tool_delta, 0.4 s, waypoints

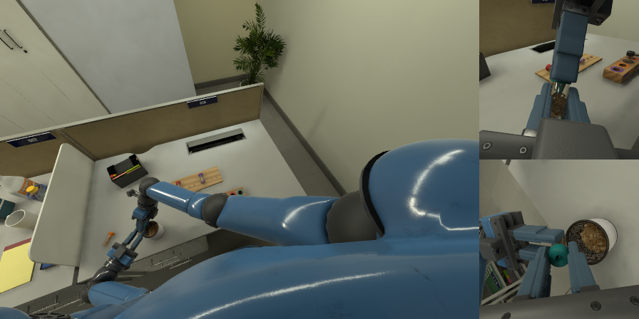R -429 768 172, -38 81 -45, 17 54 82, 26. L -443 792 151, 38 11 92, 90 20 -39, 22. Base. Camera 922, 0 83 56, 100 0 0

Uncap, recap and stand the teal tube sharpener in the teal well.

R499500500500500408492 L501500500499500500493 B500500500
